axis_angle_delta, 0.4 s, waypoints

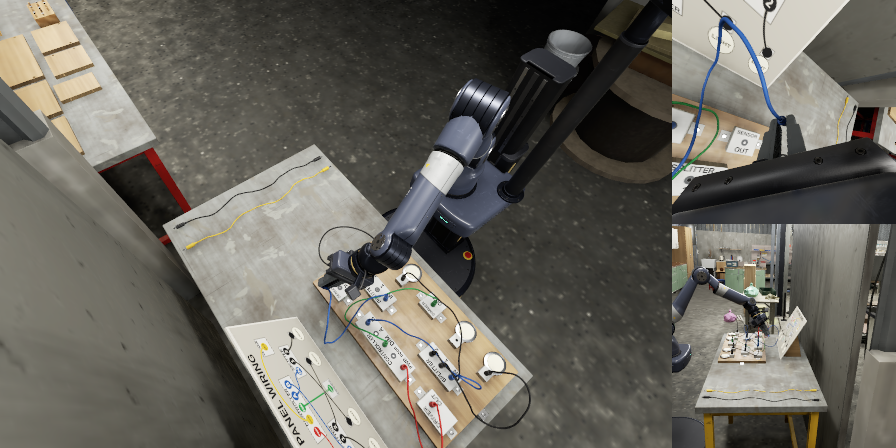R 662 80 177, 52 -33 -79, 54 -59 60, 10. Base. Camera 841 326 1008, -32 -39 -87, -80 60 3

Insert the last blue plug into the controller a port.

position: -2.9 9.2 -0.1; rotation: 0.79 -0.22 -0.57 29.3; gripper: 0.0
base: 0.0 0.0 0.0
